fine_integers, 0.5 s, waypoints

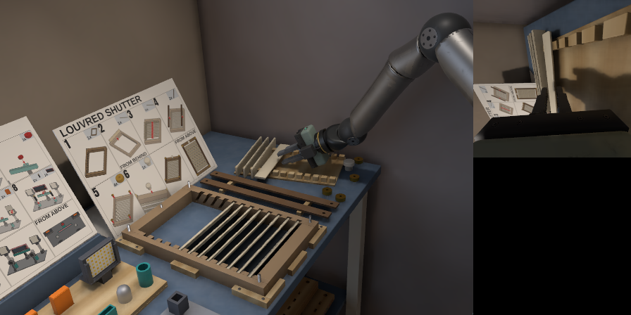R 711 -244 840, 87 15 -47, -46 -8 -88, 18. Base. Camera 118 818 1459, 52 -72 -45, -83 -55 -8
71088,-24448,84006,-16594,14026,-8461,1800,0,0,0

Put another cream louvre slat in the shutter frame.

72976,-24254,82995,-16602,14033,-8468,0,2,-1,0
